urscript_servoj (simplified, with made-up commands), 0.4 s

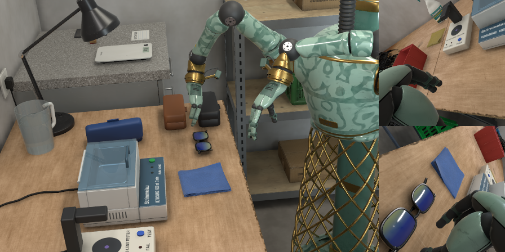R joints 142 18 -61 117 -101 62 11, 294 -384 75, 11 -22 -97, 73 68 -7, 22, tips 13 14 105, 13 60 105, 5 37 56. L joints 135 5 68 87 100 69 -101, 430 -22 218, 0 0 -100, -100 0 0, 81, tips 13 10 103, 18 -89 104, 3 -89 105. Torso joints 570. Camera 1432 664 867, -65 -60 -47, -66 75 -6
right: servoj([2.4758, 0.3209, -1.0604, 2.0413, -1.7649, 1.0772, 0.1988])
right: rq_move(186)
right: set_thumb([0.013, 0.014, 0.105])
right: set_index([0.013, 0.060, 0.105])
right: set_middle([0.005, 0.037, 0.056])
left: servoj([2.3633, 0.0834, 1.1872, 1.5169, 1.7455, 1.2124, -1.7675])
left: rq_move(0)
left: set_thumb([0.013, 0.010, 0.103])
left: set_index([0.018, -0.089, 0.104])
left: set_middle([0.003, -0.089, 0.105])
set_torso([0.570])

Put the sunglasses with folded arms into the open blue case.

right: servoj([2.4921, 0.3093, -1.1063, 2.0102, -1.7554, 1.0861, 0.2943])
right: rq_move(200)
right: set_thumb([0.013, 0.016, 0.105])
right: set_index([0.013, 0.061, 0.105])
right: set_middle([0.005, 0.037, 0.061])
left: servoj([2.3630, 0.0849, 1.1868, 1.5179, 1.7450, 1.2117, -1.7677])
